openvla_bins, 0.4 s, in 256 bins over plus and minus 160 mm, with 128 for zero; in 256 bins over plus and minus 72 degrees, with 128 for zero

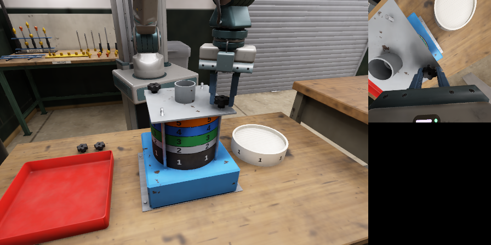R 90 -54 468, -1 87 50, 96 14 -23, 33. Base. Camera 461, 1 -87 -50

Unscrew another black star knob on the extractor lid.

128 128 128 128 128 128 104 128 128 128
